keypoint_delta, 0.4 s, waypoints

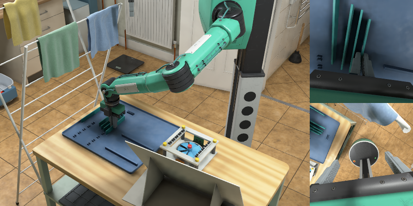R -110 721 1817, 0 100 0, -6 0 100, 110. L -186 1131 1425, 0 100 0, 83 0 -55, 6. Base. Camera 2018, 0 58 82, 100 -1 0

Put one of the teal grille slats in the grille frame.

R500500500500500500500500500 L500492500495500503504500497 B500500500
